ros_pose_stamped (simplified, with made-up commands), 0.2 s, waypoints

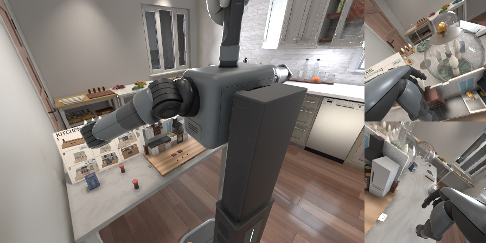R 463 -251 1010, 2 1 -100, 100 0 2, 26, tips 17 17 123, 26 76 125, 6 44 75, -13 40 66. L 501 136 1071, -5 -13 -99, -92 -39 9, 66, tips 17 10 122, 29 -102 125, 6 -42 114, -13 -40 67. Base. Camera -346 388 1524, 79 -42 -45, -49 -87 -5
right_pose: {position: {x: 0.4626, y: -0.2509, z: 1.0097}, orientation: {x: 0.707, y: 0.707, z: 0.008, w: 0.004}}
right_gripper: {position: 0.0261}
right_thumb: {thumb_x: 0.0165, thumb_y: 0.0170, thumb_z: 0.1232}
right_index: {index_x: 0.0261, index_y: 0.0756, index_z: 0.1249}
right_middle: {middle_x: 0.0056, middle_y: 0.0435, middle_z: 0.0746}
right_ring: {ring_x: -0.0131, ring_y: 0.0405, ring_z: 0.0663}
left_pose: {position: {x: 0.5008, y: 0.1359, z: 1.0710}, orientation: {x: 0.833, y: -0.549, z: 0.017, w: 0.067}}
left_gripper: {position: 0.0657}
left_thumb: {thumb_x: 0.0168, thumb_y: 0.0102, thumb_z: 0.1225}
left_index: {index_x: 0.0287, index_y: -0.1022, index_z: 0.1248}
left_middle: {middle_x: 0.0056, middle_y: -0.0416, middle_z: 0.1142}
left_ring: {ring_x: -0.0131, ring_y: -0.0403, ring_z: 0.0670}
base: {forward: 0.0000, left: 0.0000, turn_left: 0.000}

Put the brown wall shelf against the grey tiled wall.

right_pose: {position: {x: 0.4620, y: -0.2514, z: 1.0102}, orientation: {x: 0.708, y: 0.706, z: 0.004, w: 0.002}}
right_gripper: {position: 0.0264}
right_thumb: {thumb_x: 0.0163, thumb_y: 0.0163, thumb_z: 0.1232}
right_index: {index_x: 0.0257, index_y: 0.0759, index_z: 0.1249}
right_middle: {middle_x: 0.0056, middle_y: 0.0437, middle_z: 0.0739}
right_ring: {ring_x: -0.0133, ring_y: 0.0404, ring_z: 0.0657}
left_pose: {position: {x: 0.5101, y: 0.1385, z: 1.0607}, orientation: {x: 0.832, y: -0.549, z: 0.017, w: 0.074}}
left_gripper: {position: 0.0870}
left_thumb: {thumb_x: 0.0168, thumb_y: -0.0033, thumb_z: 0.1239}
left_index: {index_x: 0.0271, index_y: -0.0904, index_z: 0.1244}
left_middle: {middle_x: 0.0056, middle_y: -0.1226, middle_z: 0.1182}
left_ring: {ring_x: -0.0133, ring_y: -0.0403, ring_z: 0.0672}
base: {forward: 0.0001, left: 0.0000, turn_left: 0.001}
